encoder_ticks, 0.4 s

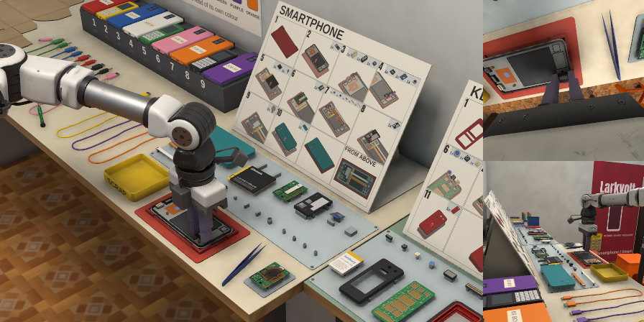R joints -38 91 99 118 93 82 116, 640 -151 30, 0 0 -100, -28 -96 0, 19. Torso joints 627. Camera -232 -897 949, 67 49 -56, 57 -82 -5
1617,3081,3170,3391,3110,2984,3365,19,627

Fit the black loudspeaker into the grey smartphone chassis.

1619,3069,3190,3385,3128,2972,3365,0,627
